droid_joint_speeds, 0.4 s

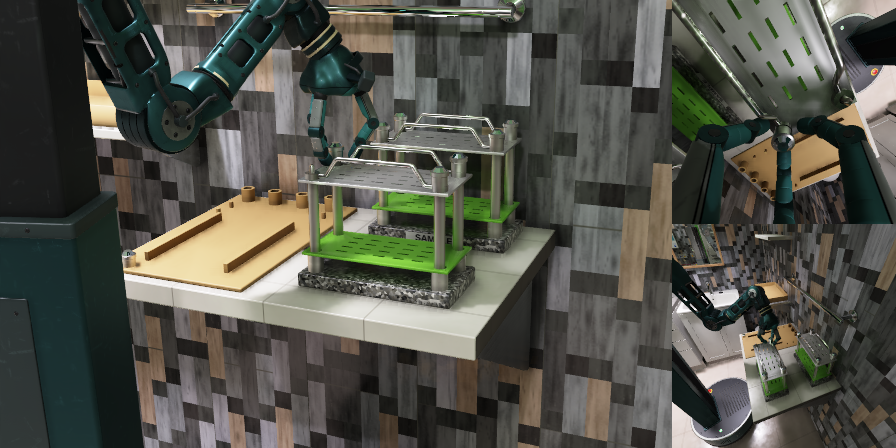R joints 35 16 112 -26 -96 -148, 384 -271 185, -1 1 -100, -21 98 1, 37, tips 0 -28 152, 23 13 152, -23 13 151. Torso joints 766. Base. Camera -945 -521 525, 93 18 -32, 18 -98 -3

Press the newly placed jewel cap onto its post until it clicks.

[0.02, 0.03, 0.07, 0.02, -0.07, -0.04, 0.74, 0.000, 0.006, 0.001, -0.003, -0.001, 0.001, 0.003, -0.001, 0.001, 0.000, 0.000, 0.000, 0.000]
